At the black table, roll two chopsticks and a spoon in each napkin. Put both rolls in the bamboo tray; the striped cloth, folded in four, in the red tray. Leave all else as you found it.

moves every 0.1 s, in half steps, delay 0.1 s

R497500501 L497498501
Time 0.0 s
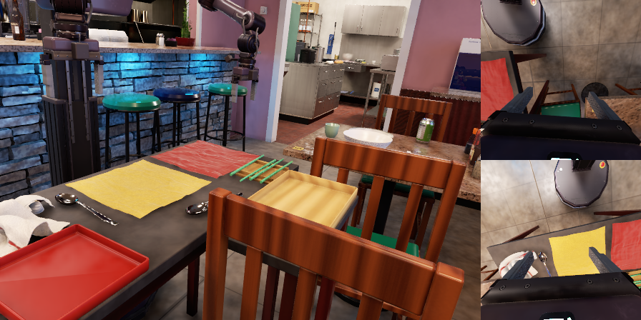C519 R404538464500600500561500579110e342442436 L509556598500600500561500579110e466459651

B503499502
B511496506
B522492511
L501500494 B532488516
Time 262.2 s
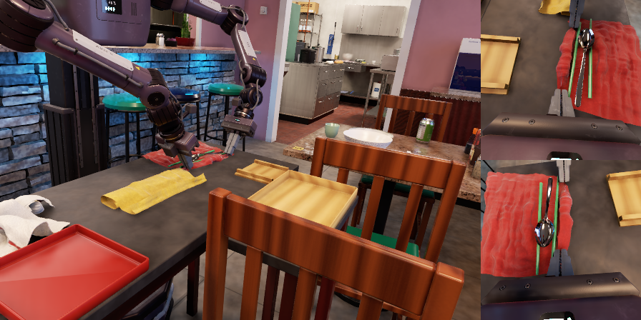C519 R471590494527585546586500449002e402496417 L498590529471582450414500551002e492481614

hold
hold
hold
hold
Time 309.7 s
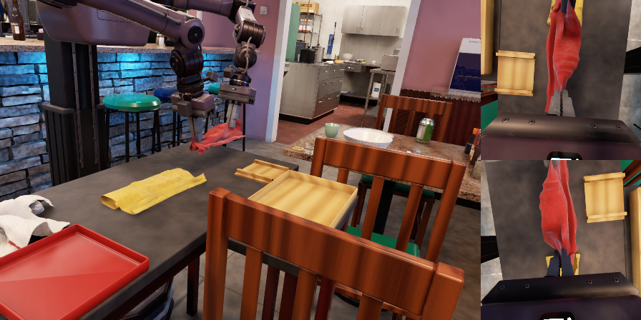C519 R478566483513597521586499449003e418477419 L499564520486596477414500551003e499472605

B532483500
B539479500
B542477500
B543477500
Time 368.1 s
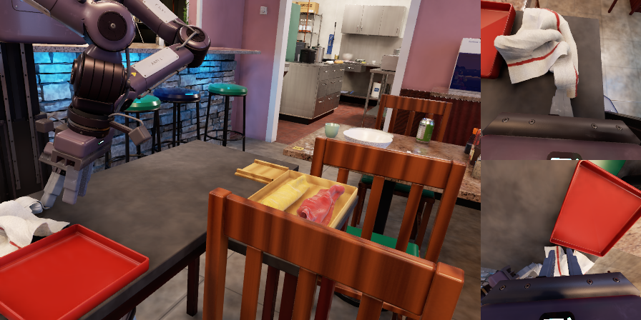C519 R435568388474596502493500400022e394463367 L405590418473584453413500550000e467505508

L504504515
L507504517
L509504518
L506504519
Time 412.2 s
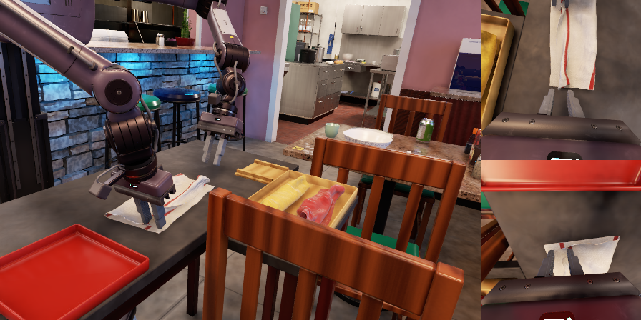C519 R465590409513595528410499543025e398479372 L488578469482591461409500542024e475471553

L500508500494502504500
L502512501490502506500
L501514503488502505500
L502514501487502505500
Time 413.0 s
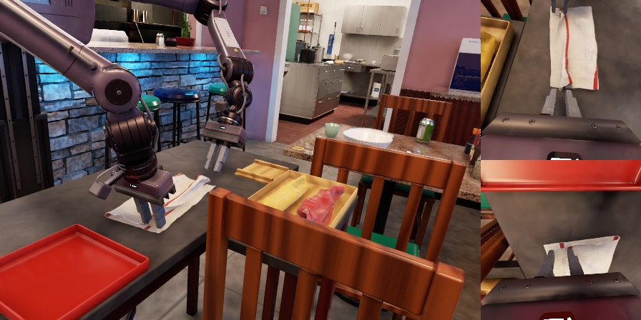C519 R465590409513595528410499543025e398479372 L489583470475583450411500545017e474476554

L498514499491502505500
L496514498494502504500
L495512493495500502500
L494512490
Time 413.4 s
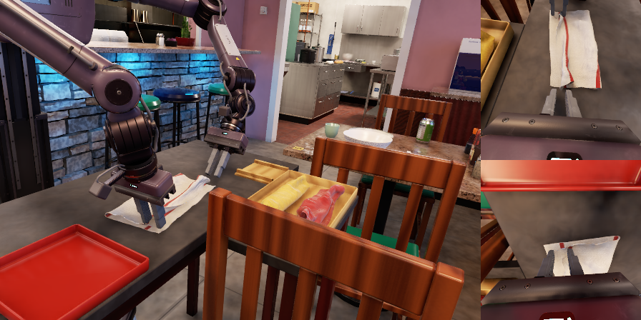C519 R465590409513595528410499543025e398479372 L490587469471578445411500546017e474479553

L493508488497500501500
L489502486
L487500485
L490498484
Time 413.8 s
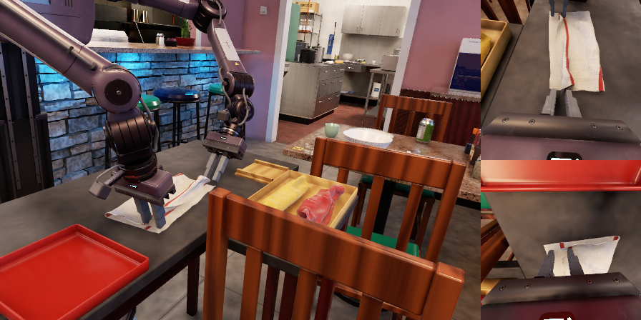C519 R465590409513595528410499543025e398479372 L488589467470576443411499546017e474481551

L492498489
L495498493
hold
hold
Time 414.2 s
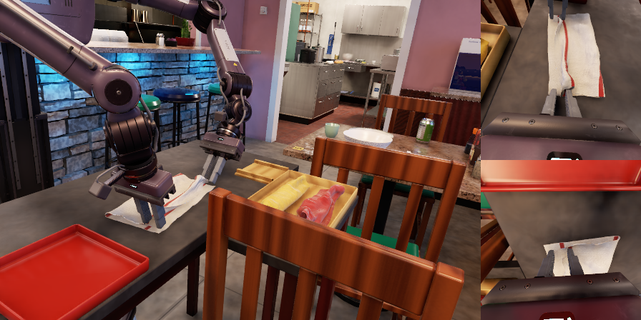C519 R465590409513595528410499543025e398479372 L487589465470577443411500546017e474482550

hold
L497498501501500498495
hold
L496498498
hold
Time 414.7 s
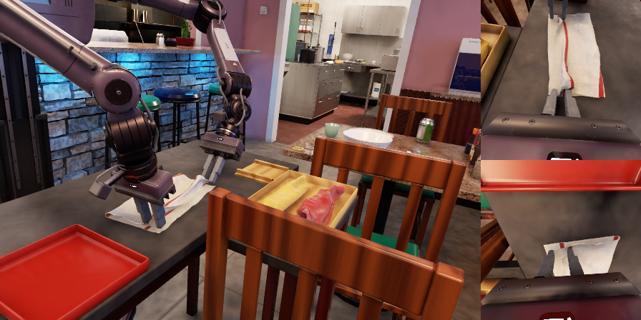C519 R465590409513595528410499543025e398479372 L487589465471577443411500546012e474481550

L497498496
L496498496
L495498493
L495500493
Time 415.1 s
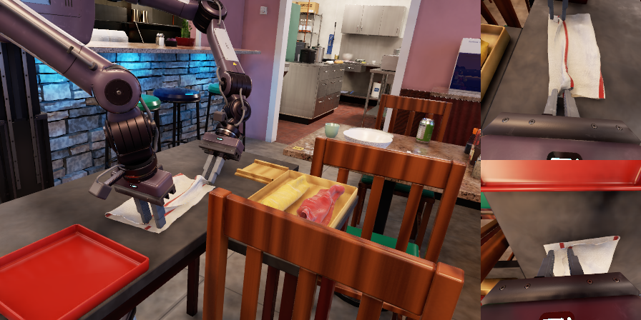C519 R465590409513595528410499543025e398479372 L486589464471577443411500546012e474482550

L496500496
L496498498498498499500
L496498498
L496498498500500500500
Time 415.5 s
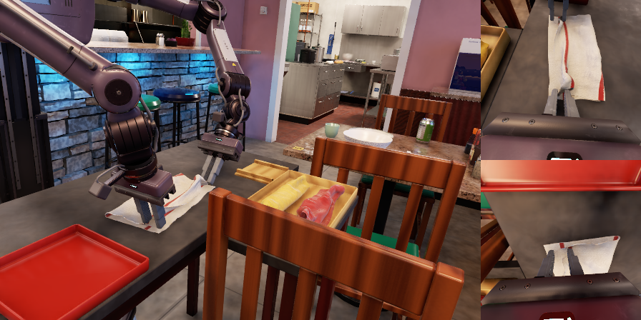C519 R465590409513595528410499543025e398479372 L486589463471577442411501545012e474482550

hold
hold
hold
L497498501500500500496
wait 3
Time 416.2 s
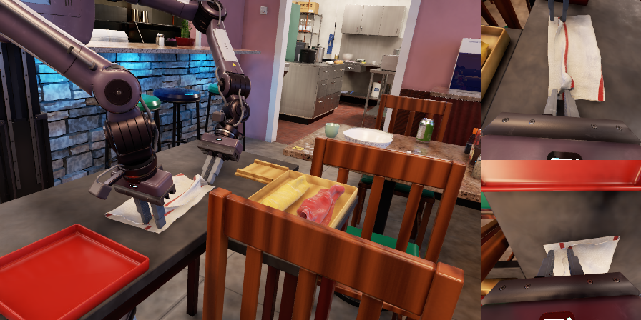C519 R465590409513595528410499543025e398479372 L486589463471577443411500545012e474482550

L498500499501500498497
hold
L498498499500500500500
hold
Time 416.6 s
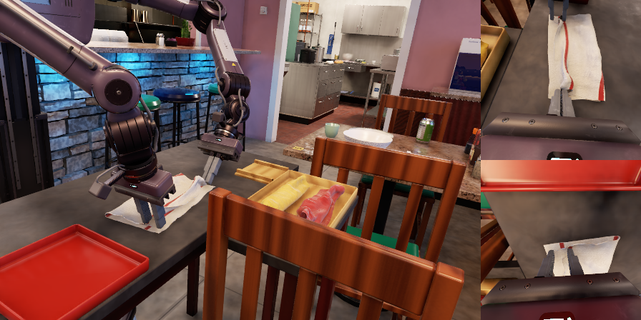C519 R465590409513595528410499543025e398479372 L486589463471577443411501545002e474482550

L498498499500500500497
hold
hold
L497498501498500499504
L500496500499500497500
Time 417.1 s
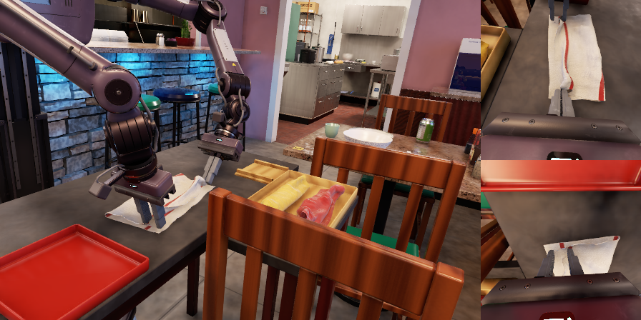C519 R465590409513595528410499543025e398479372 L486589463471577443411501545002e474482550

L504496502496500494500
L506494501496498489500
L510494503495498487500
L512492499492498485500
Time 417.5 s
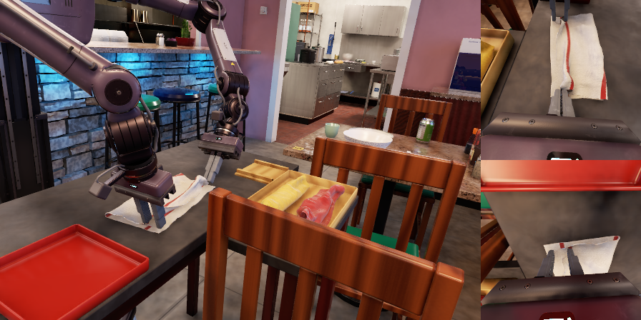C519 R465590409513595528410499543025e398479372 L488588463476577440411507545002e473482552

L512494499492498485500
L513496497492498485500
L514498494492498485500
L516498495493498483500
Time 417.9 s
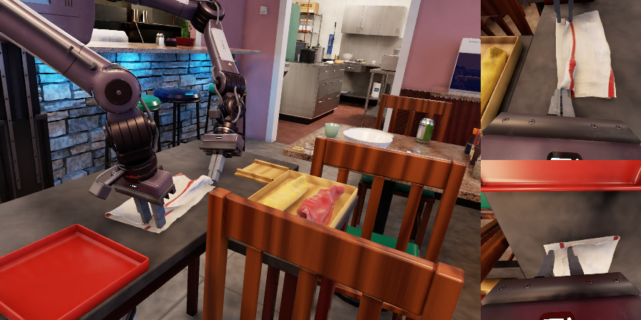C519 R465590409513595528410499543025e398479372 L491588463485575435412520543002e472481555

L514498494493496483500
L512498493494496486500
L512498493494498486500
L512498495495498488500
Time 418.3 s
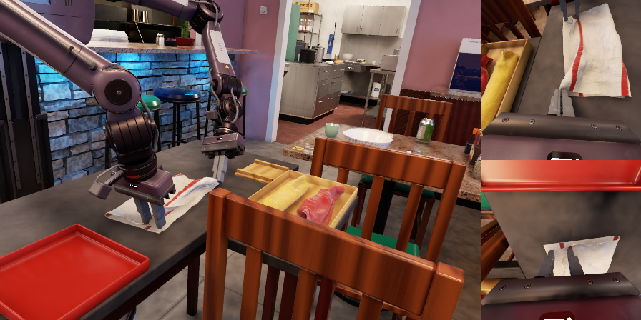C519 R465590409513595528410499543025e398479372 L495588461495573431414532539002e471483557

L506498496497498492500
L501498498498500495500
L498498499
hold
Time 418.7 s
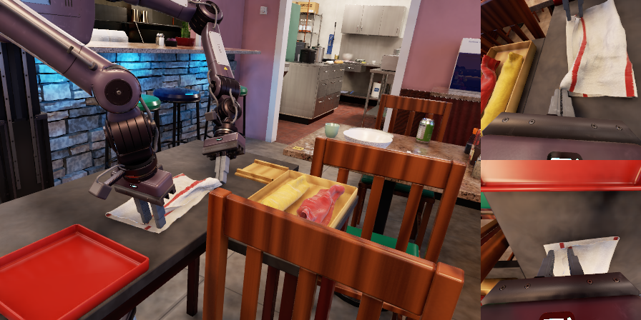C519 R465590409513595528410499543025e398479372 L496588461500571430416537538002e470483557

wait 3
L498498499
hold
hold
L498498499
L498498499499500497500
L500498500496500494500
L499498502495500488500
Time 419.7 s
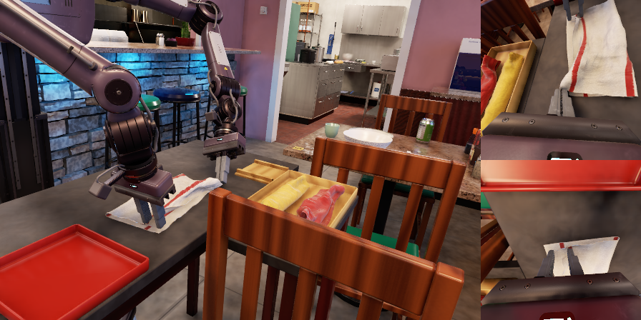C519 R465590409513595528410499543025e398479372 L496587461500571430416538538002e470483557

L499498502495500487500
L498498504494500486500
L499498502494500486500
L499498502494498486500
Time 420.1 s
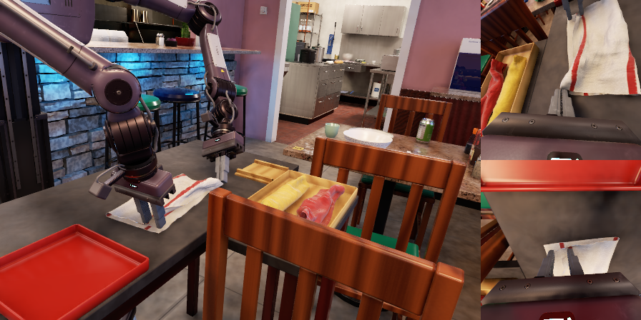C519 R465590409513595528410499543025e398479372 L497587461506568427420547536002e469484559

L499498502494500486500
L501498503494500486500
L501498503494500486500
L499498502494500486500
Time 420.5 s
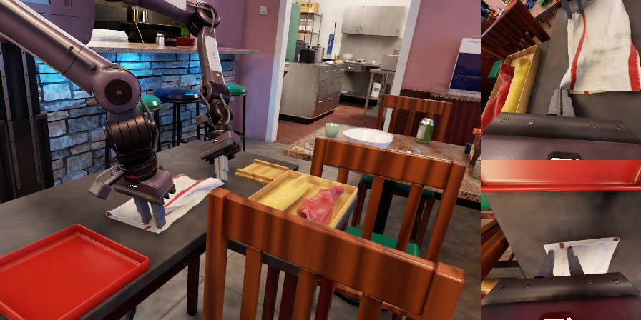C519 R465590409513595528410499543025e398479372 L497587462514563423425557534002e468486561

L499498502494500486500
L499498502495500488500
hold
L498500499499500497500
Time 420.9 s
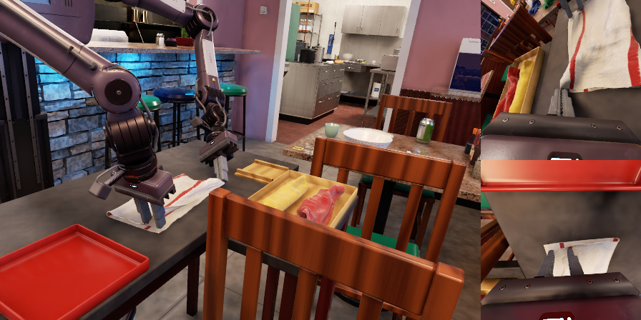C519 R465590409513595528410499543025e398479372 L498587462519558421431566531002e467487562

L498500499499500497500
hold
hold
R497498501498500499500
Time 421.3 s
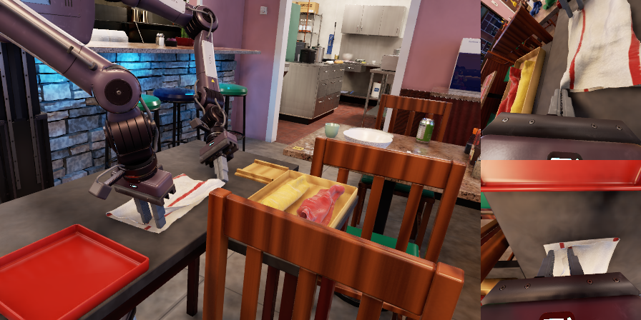C519 R465590409513595528410499543025e398479372 L498587462520557420432567530002e466488562

R496494500
R495488502496500500500
R492482503493500501500
R487484509493500501500
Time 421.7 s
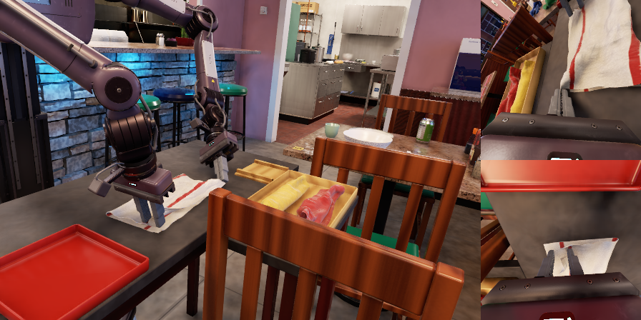C519 R465589409513596526410500543025e398478372 L498587462520557420432567530002e466488562

R481490511494500504500
R480494513494500504500
R477498515492500503500
R476500517492500503500
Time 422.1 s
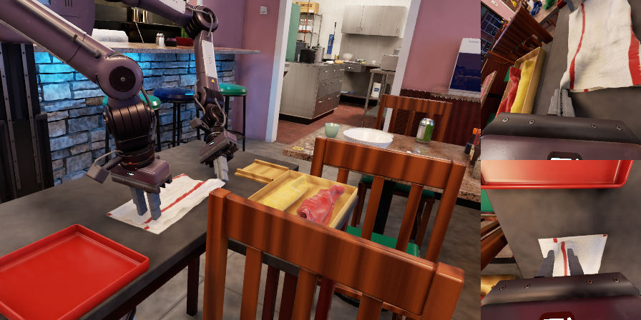C519 R462587411511597521410501543025e398476372 L498587462520557420432567530002e466488562

R477498515492500503500
R478498514494500504500
R479500516494498504500
R485502517494500504500
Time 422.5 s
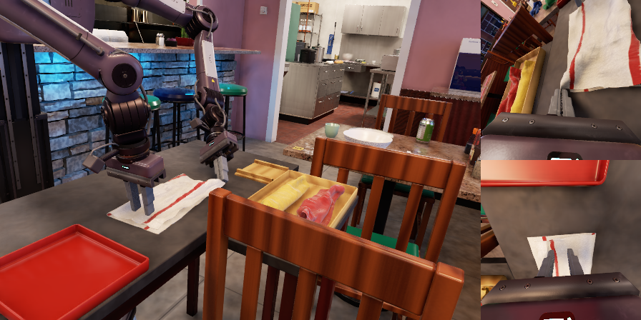C519 R457587415508598515410501543025e399475372 L498587462520557420432567530002e466488562

R490504520494500504500
R497506521494500504500
R503506521495500502500
R505506516495500502500
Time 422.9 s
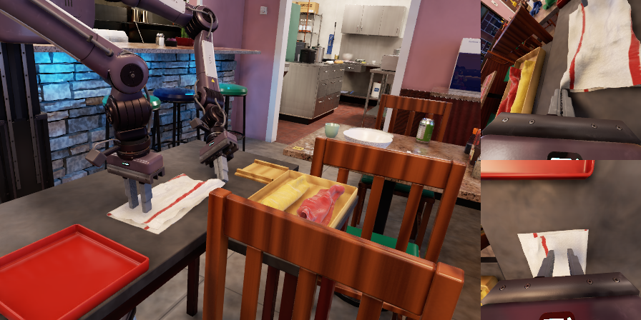C519 R456588419506599511409501542025e402476376 L498587462520557420432567530002e466488562

R509508509
R515508501
R520506492e515500519
R521504488
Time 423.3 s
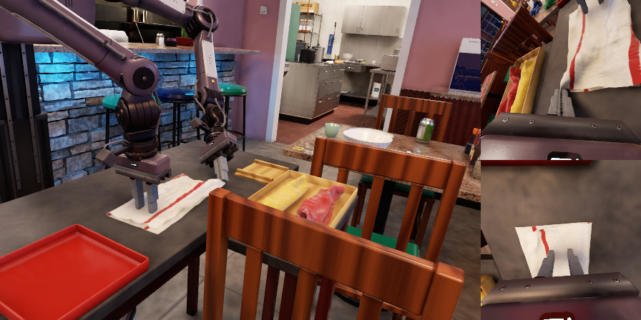C519 R458590421505600508409501542025e405478380 L498587462520557420432567530002e466488562

R521500488
R520500487
R521498488
R520500487
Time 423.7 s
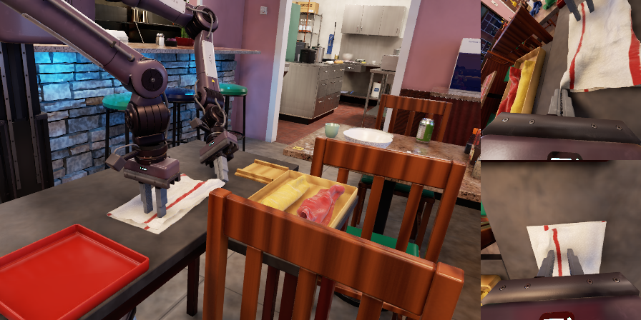C519 R464591419505600508409501542025e408478383 L498587462520557420432567530002e466488562

R518500491
R512500493
R504498496
R499498497
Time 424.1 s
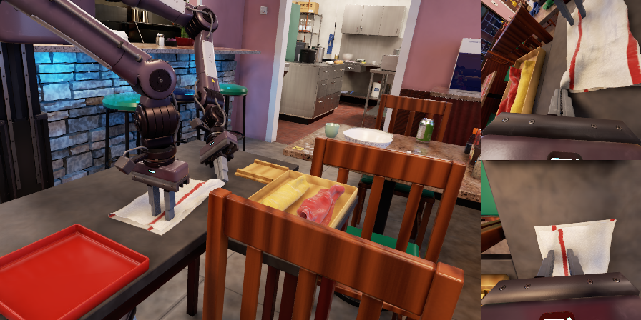C519 R468591417505600508409501542025e409478385 L498587462520557420432567530002e466488562

hold
hold
hold
L498498499500500500511
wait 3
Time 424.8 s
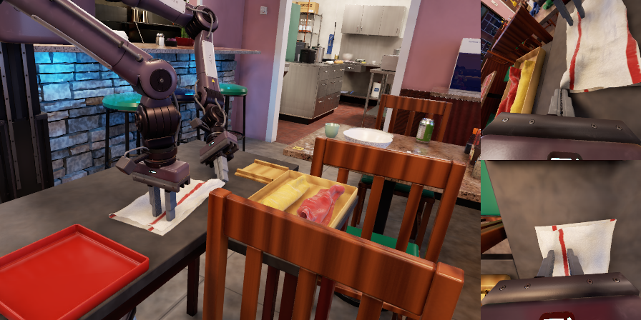C519 R468591417505600508409501542025e409478385 L498587462520557420432567530002e466488562

hold
hold
L496496500
L496494500
L498494504
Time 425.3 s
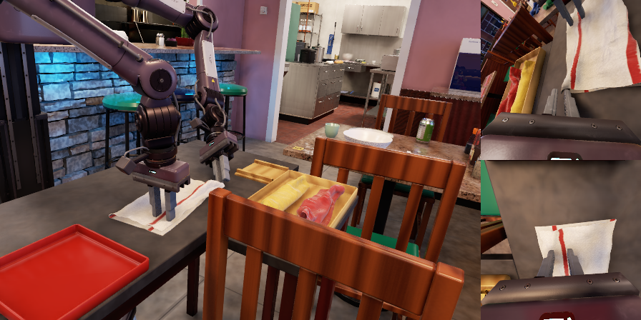C519 R468591417505600508409501542025e409478385 L498587462520557420432567530013e466488562

L498492508
L499490515
L498486521
L497486519
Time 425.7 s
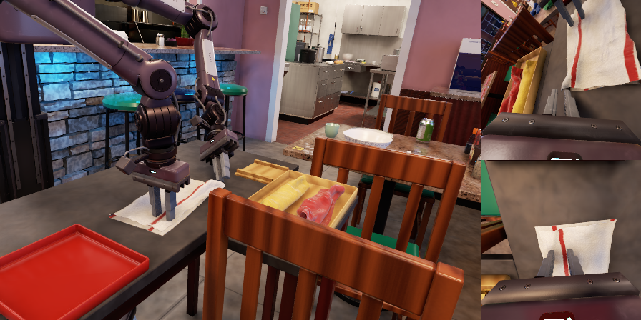C519 R468591417505600508409501542025e409478385 L498586464520557420432567530013e466486563

L498492508
hold
R498500499
hold
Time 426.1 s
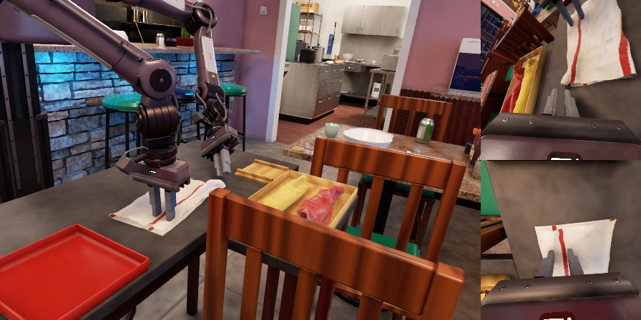C519 R468591417505600508409501542025e409478385 L498584467520557420432567530013e465485566

R497498501499500502515 L497496501
R497496501 L496496503502500501500
R497492501498498499500 L496492507506500505500
R497486501498496499500 L496486512512500512500
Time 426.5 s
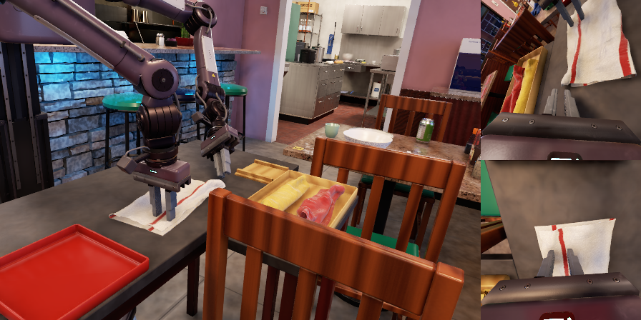C519 R469591417504600508409500542025e410478386 L498584467520557420432566531013e465484566

R497482501497496501500 L496482516514498516500
R496480503496496503500 L496480518518498518500
R496478503497496501500 L495478520518500518500
R498480504497492501500 L495478520517500520500e507472499
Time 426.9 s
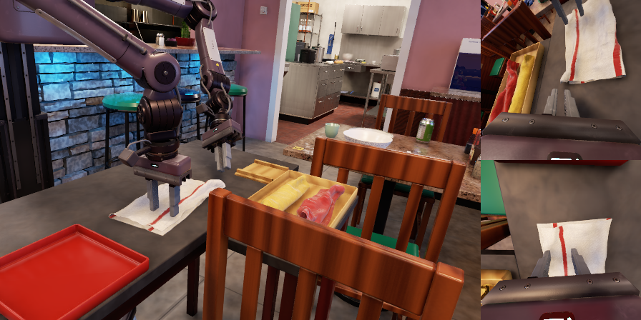C519 R469587417503600506408500540040e411476386 L497581470514567427425555537013e464479569

R497484505497486501500 L493480519516500517500
R497486510497476501500 L493484519512500512500
R497488514498470499500 L489486522509502509500
R498492517498466499500 L489486522510502507500
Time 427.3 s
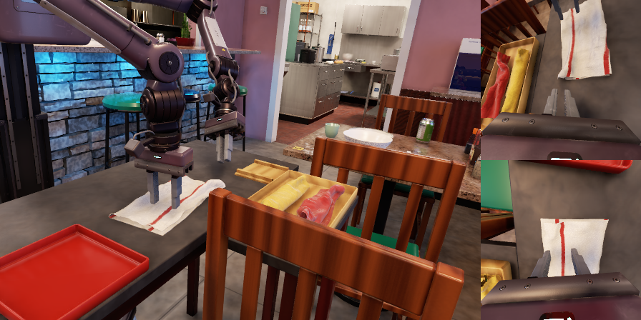C519 R469584419502600504404500529040e412473387 L497577475505576435419541542013e464474570

R496492516500464500500 L489486522510500507500
R497492514500464500500 L489486522507500508500
R497492514498464499500e515482523 L489486522507500508500
R498492517498464499500 L489486522508500506500
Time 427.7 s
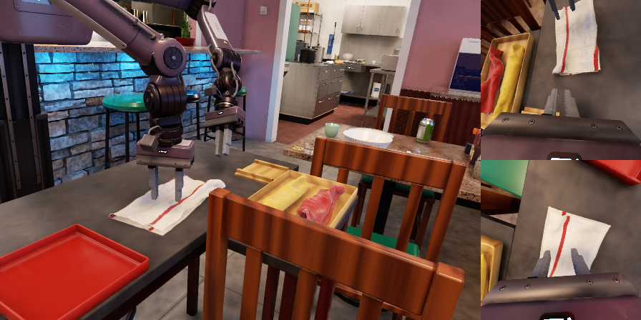C519 R469582422501600504400501502040e414470390 L495574480500580441417533545013e463471573

R498492517498464499500 L490486520508500506500
R497494514498464499500 L489488522510502507500
R497492514500462500500 L490486520508502506500
R497492514500462500500e504504511 L489486522507500508500
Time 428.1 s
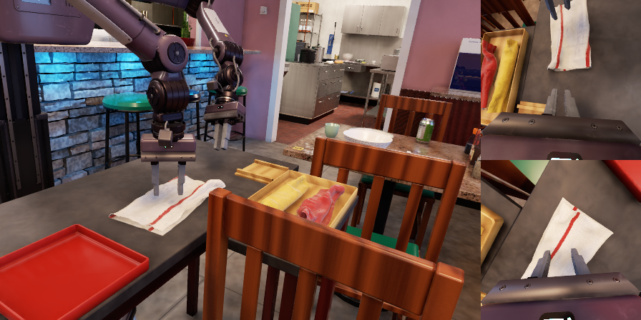C519 R469581426500600502403501474040e416467394 L493572485495584446415525547013e461470574

R496492516499464497500 L488486521509500509500
R496494516498466499500 L488486521510500507500
R497492514498464499500 L489488522508500506500
R499492515498464499500e505500512 L491486522508502506500
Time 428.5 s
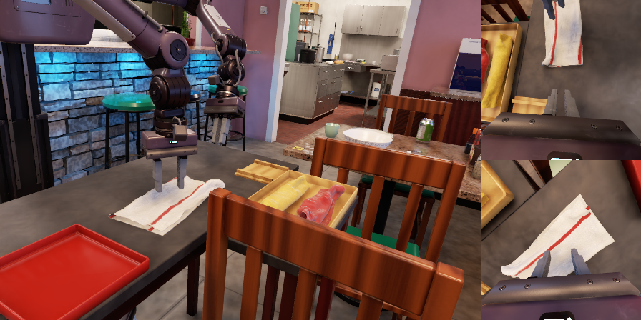C519 R469580430500600502414501448040e417466396 L491569490490587451414517548013e460468576

R499492515500464500500e504506511 L489486522507502508500e501496498
R497492514500464500500 L489486522507500508500
R499492515499464497500e508496515 L489486522508500506500
R495496515498464499500e507506512 L487488522510500507500
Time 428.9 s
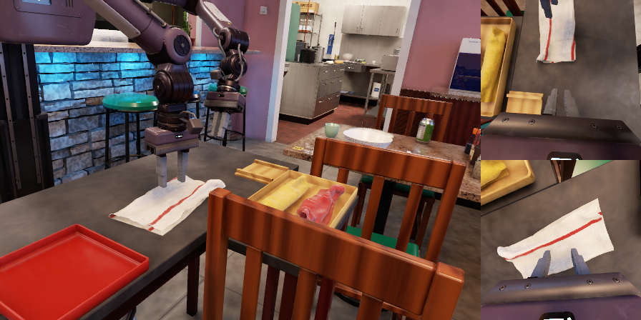C519 R470578433500600501432501426040e418464398 L490566495485589456414510549013e459467577

R496492516498466499500e505502513 L490484520508500506500
R498494513498468499500e506502514 L491488518508502506500
R498494508500474500500e504508506 L490492515506502505500
R497496505500486500500e501512503 L494494508503500504500
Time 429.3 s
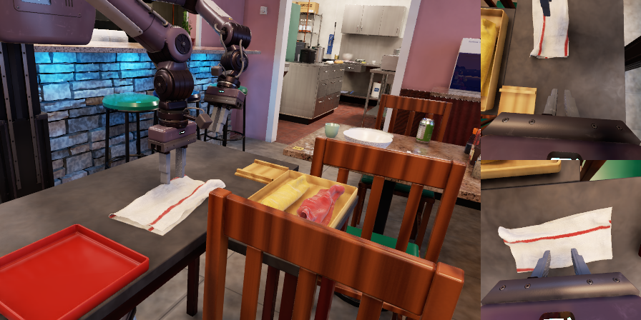C519 R469577436500600500454500411040e419464400 L488564499480590462414502550013e459466578

R496498503500494500500
hold
hold
L497498501
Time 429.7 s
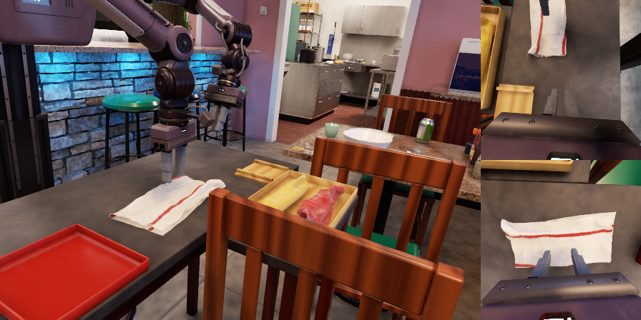C519 R469577437500600500461500408040e419466400 L487563501479591463414500550013e458467578

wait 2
R498502499
R498508499
R496518500
R496524500
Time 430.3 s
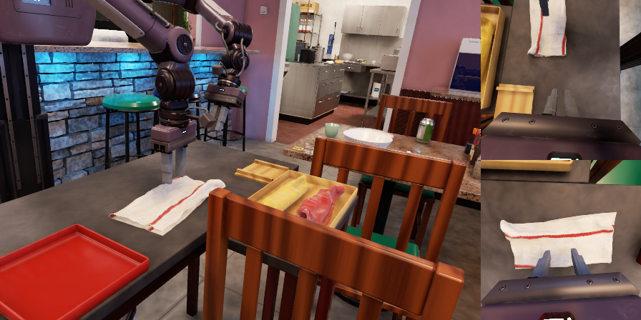C519 R470578437500600500461500408040e419466401 L487563501479591463414500550013e458467578

R497528501
R497528501501502498500
R496530503
R497528501e501532512
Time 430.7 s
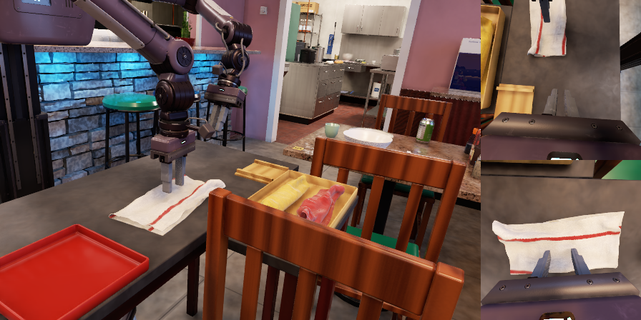C519 R469584438500600500460500408040e419471402 L488563501479591463414500550013e458467578

R496526500e498532508
R496520498e496526504
R496510498
R496502500
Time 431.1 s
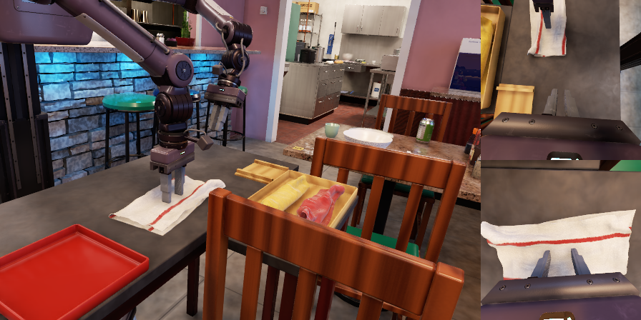C519 R469590438500600500460500408040e419476403 L487563501479591463414500550013e458466578

R498500499
hold
hold
hold
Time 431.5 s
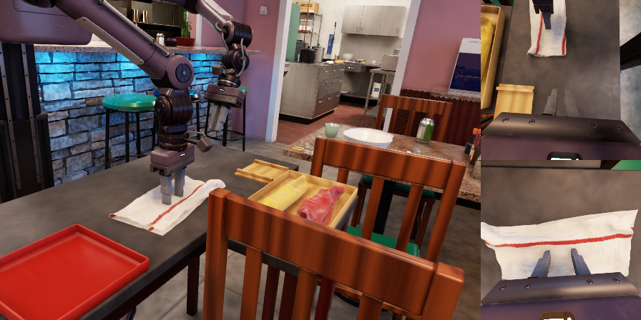C519 R469591438500600500460500408040e419477403 L487563501479591463414500550013e458466578

hold
hold
R498496499
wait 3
R496500498
R496502498
R496502498
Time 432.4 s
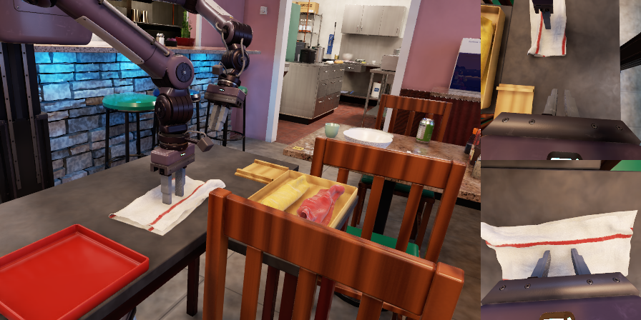C519 R469590438500600500460500408040e419477403 L488563501479591463414500550013e458466578

R497502501
R497502501
R496502500
hold
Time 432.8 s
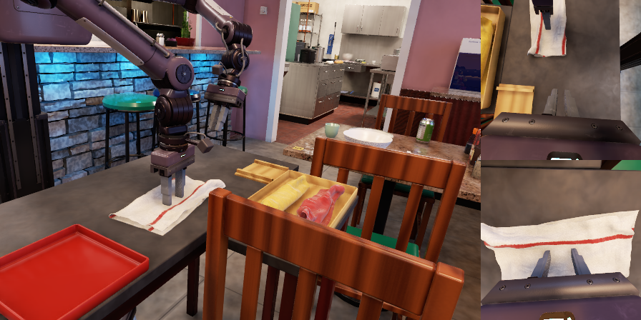C519 R469591438500600500460500408040e419477403 L487563501479591463414500550013e458466578

hold
R496502500500500500493
R496504500
hold
R496504500500500500493
R496502500500500500493
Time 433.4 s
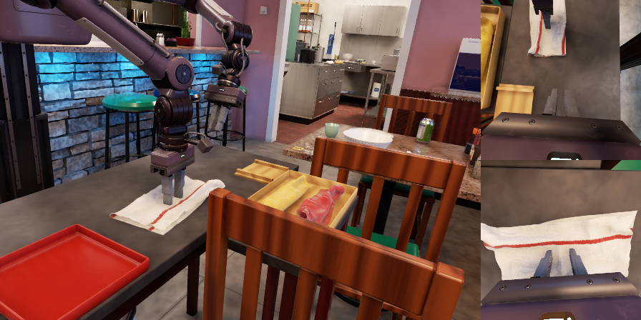C519 R469591438501600500460500408030e419478404 L487563501479591463414500550013e458466578

R496504500500500500493
R496504498500500500493
R496504500500500500493
R496504500500500500493
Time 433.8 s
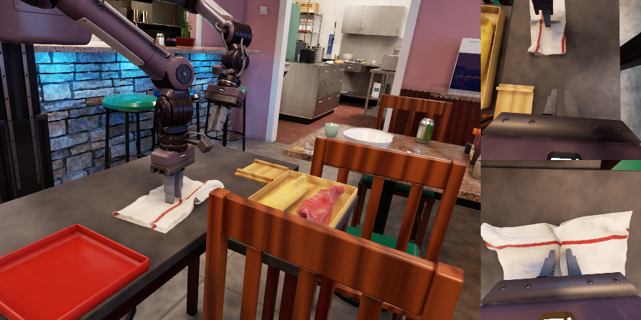C519 R470591438501600500460500409016e419478404 L487563501479591463414500550013e458466578

R496504500500500500493
hold
R496504500502500501496
hold
